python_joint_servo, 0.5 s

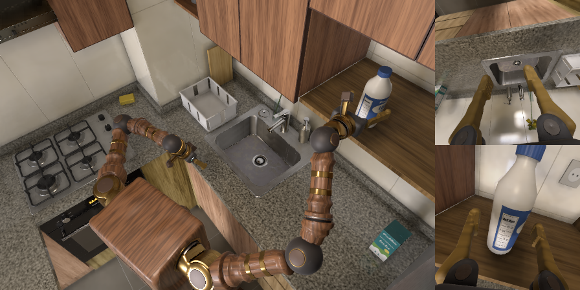R joints 143 48 74 74 67 53 41, 627 -403 1598, 98 -17 -11, -17 -99 0, 96. L joints 93 44 105 135 79 93 -101, 393 124 1160, 39 -13 -91, 19 98 -6, 60. Torso joints 506. Camera -112 -517 2272, 44 44 -78, 62 -78 -9
right.servo_j([2.496, 0.846, 1.290, 1.285, 1.176, 0.918, 0.714])
right.gripper.move(0.096)
left.servo_j([1.629, 0.775, 1.828, 2.357, 1.385, 1.616, -1.758])
left.gripper.move(0.060)
torso.move(0.506)

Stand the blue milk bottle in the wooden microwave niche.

right.servo_j([2.650, 0.980, 1.301, 1.570, 1.174, 1.100, 0.789])
left.servo_j([1.628, 0.775, 1.827, 2.357, 1.384, 1.616, -1.759])
